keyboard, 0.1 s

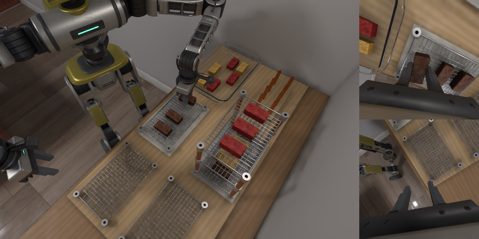R -396 623 230, 29 94 18, 53 0 -85, 42. L 24 735 563, 0 100 0, -44 0 -90, 32. Base. Camera 828, -1 85 53, 100 1 0

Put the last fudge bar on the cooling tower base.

L> a4 f7 s2 e3 x1
